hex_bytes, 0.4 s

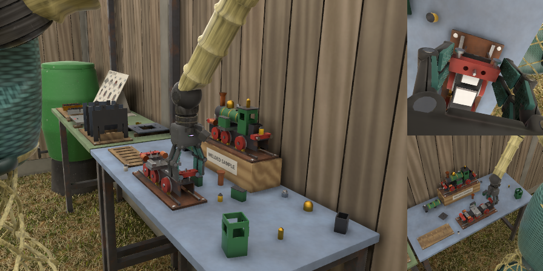R -45 379 1006, 0 100 1, -86 0 -51, 72. Base. Camera 484, 0 26 97, 100 -2 0

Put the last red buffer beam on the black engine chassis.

7F080A86F800800800755800800800
